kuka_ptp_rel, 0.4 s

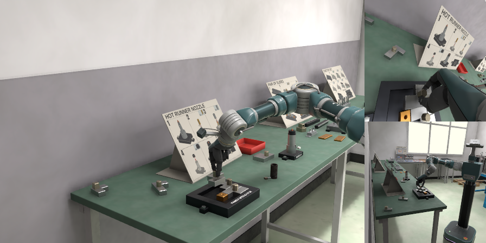R joints 113 61 -118 104 -116 92 -70, 542 -362 104, 0 1 -100, 38 -93 -2, 5, tips 15 32 124, 16 60 126, 6 45 62, -10 43 56, -22 41 51. Torso joints 644. Base. Camera 527 981 610, 10 -97 -23, -100 -10 -1

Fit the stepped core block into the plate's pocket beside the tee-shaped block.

PTP_REL {A1 -1.52, A2 1.69, A3 -0.30, A4 0.90, A5 -1.83, A6 -4.40, A7 -3.34}
GRIP(0.0)
